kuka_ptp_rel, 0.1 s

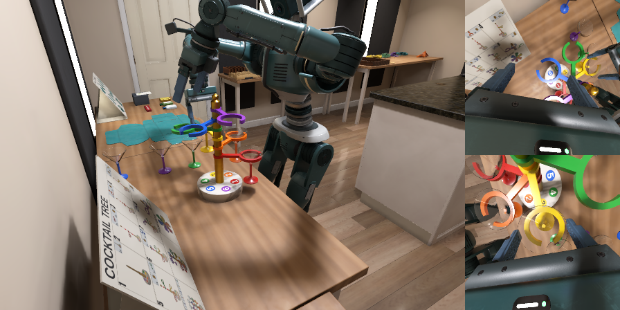R joints 106 18 -106 96 -72 63 -16, 435 29 240, 0 26 -97, 100 0 0, 87. L joints 109 51 -86 87 -76 84 -7, 547 235 403, 30 -30 -90, -71 -70 0, 100. Torso joints 468. Base. Camera 737 912 566, -38 -81 -46, -90 43 -2

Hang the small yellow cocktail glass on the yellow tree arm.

R: PTP_REL {A1 -0.25, A2 -0.07, A3 -0.14, A4 -0.10, A5 -0.21, A6 -0.20, A7 -0.03}
R: GRIP(82.1)
